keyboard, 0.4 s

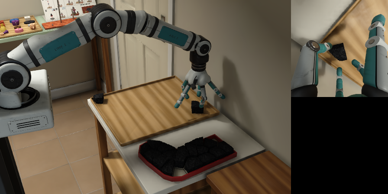R 201 782 1243, 0 100 0, -30 0 95, 75, tips 0 -45 147, 108 -35 134, 27 37 146, -27 37 147, -108 -36 134. Base. Camera 849, -2 52 85, 100 3 0

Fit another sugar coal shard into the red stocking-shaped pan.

> d1 f12 x13 thumb 0 6 -1 index 2 -1 -2 middle -4 -5 0 ring 4 -5 -1 little 5 -1 5
